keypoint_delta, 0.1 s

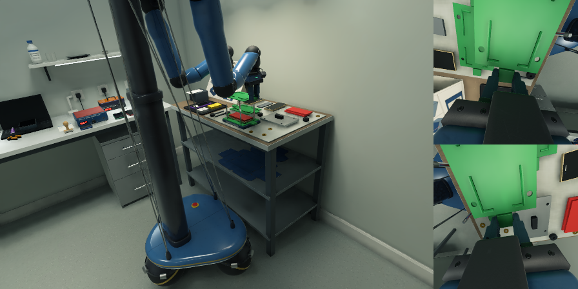R 167 365 1277, 1 100 1, 81 -1 58, 29. L 43 364 1449, 0 100 0, -81 0 -58, 29. Base. Camera 1296, -4 44 90, 100 10 0

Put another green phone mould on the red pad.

R488504453508500504490501490 L490505450508501506491501493 B500500500
